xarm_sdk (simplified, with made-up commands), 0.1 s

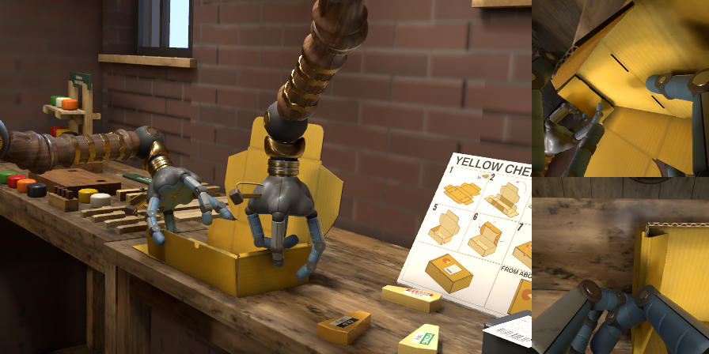R 608 -163 52, -5 -5 -100, 70 71 -7, 42, tips 0 14 159, -26 1 113, 13 76 180, -44 0 179. L 612 126 61, 2 -79 -62, -2 62 -79, 86, tips 0 58 177, 98 -1 180, 0 -47 179, -106 2 177. Base. Camera -274 -1224 452, 61 77 -16, 79 -62 4
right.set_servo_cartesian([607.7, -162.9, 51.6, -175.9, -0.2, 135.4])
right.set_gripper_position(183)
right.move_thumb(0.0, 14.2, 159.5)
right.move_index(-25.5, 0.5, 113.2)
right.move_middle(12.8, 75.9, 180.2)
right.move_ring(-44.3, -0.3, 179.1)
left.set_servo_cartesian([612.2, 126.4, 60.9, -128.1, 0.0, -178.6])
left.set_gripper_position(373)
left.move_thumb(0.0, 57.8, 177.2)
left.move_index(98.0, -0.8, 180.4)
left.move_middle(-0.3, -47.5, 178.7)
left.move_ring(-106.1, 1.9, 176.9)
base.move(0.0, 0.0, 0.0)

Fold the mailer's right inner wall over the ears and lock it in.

right.set_servo_cartesian([607.7, -163.4, 50.0, -175.8, -0.2, 135.4])
right.set_gripper_position(179)
right.move_thumb(0.0, 14.7, 158.9)
right.move_index(-25.1, -0.2, 113.5)
right.move_middle(13.7, 75.5, 179.3)
right.move_ring(-43.6, -0.3, 179.0)
left.set_servo_cartesian([611.3, 126.9, 57.8, -128.0, -0.1, -178.9])
left.set_gripper_position(432)
left.move_thumb(0.0, 71.9, 178.9)
left.move_index(95.9, -1.3, 181.0)
left.move_middle(-0.3, -47.1, 178.4)
left.move_ring(-100.0, 0.5, 178.7)
